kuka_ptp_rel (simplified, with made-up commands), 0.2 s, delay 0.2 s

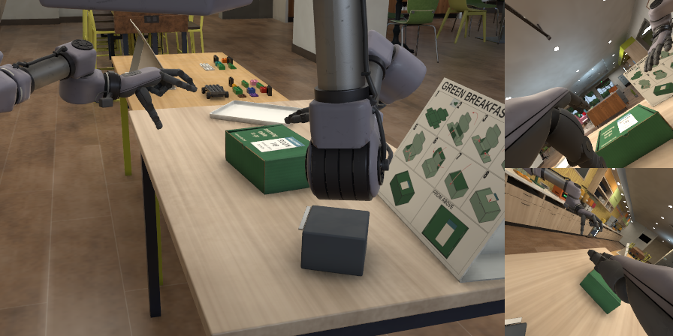R joints -9 7 124 47 -87 -48, 377 -160 965, 4 19 -98, 49 85 19, 29, tips 56 104 74, 30 143 97, 5 153 102, -20 144 97, -44 120 88. L joints -7 28 105 98 -41 -71, 486 219 991, 49 -51 -71, -50 50 -71, 96, tips 15 12 123, 26 -103 125, 5 -107 125, -11 -40 66, -27 -38 59. Torso joints 591. Base. Camera -727 -389 1345, 88 30 -35, 33 -94 1

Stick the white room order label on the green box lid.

R: PTP_REL {A1 -0.41, A2 0.11, A3 0.25, A4 0.06, A5 0.13, A6 0.03}
R: GRIP(29.0)
L: PTP_REL {A1 -0.31, A2 0.13, A3 0.15, A4 0.19, A5 0.14, A6 -0.13}
